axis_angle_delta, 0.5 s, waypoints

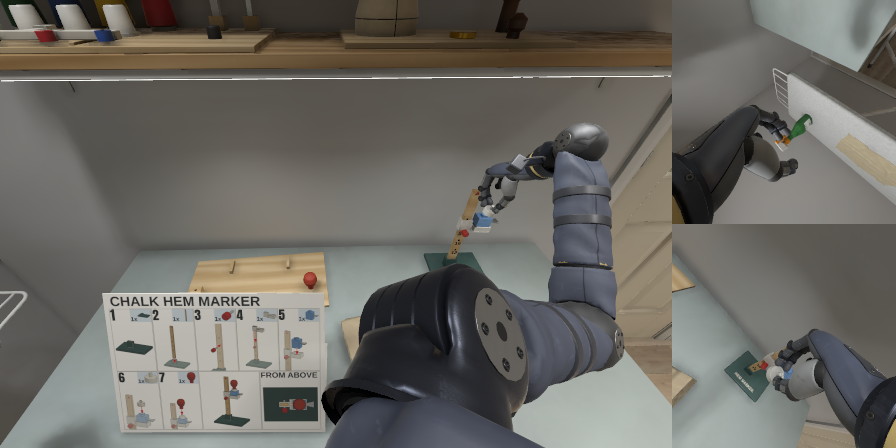R 12 -748 1062, -1 -4 -100, 71 -70 2, 14, tips 15 31 124, 24 60 126, 6 59 125, -10 41 61, -21 40 55. L 640 111 1128, 58 72 -37, -58 69 43, 38, tips 15 -20 125, 24 -73 125, 6 -73 125, -10 -40 66, -22 -39 59. Base. Head -63 39. Camera 89 -76 1456, 35 -69 -63, -89 -46 0

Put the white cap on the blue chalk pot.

right position: -1.5 -8.7 -4.1; rotation: 0.15 -0.21 -0.97 16.4; gripper: 1.1; thumb: 0.0 0.1 0.0; index: 0.0 -0.1 0.0; middle: 0.0 -0.1 0.0; ring: 0.0 -0.1 0.3; little: 0.1 -0.1 0.3
left position: 0.0 0.0 0.0; gripper: 3.9; thumb: 0.0 0.0 0.0; index: 0.0 0.0 0.0; middle: 0.0 0.0 0.0; ring: 0.0 -0.1 -0.1; little: 0.0 0.0 0.0
head: 0.1 0.0
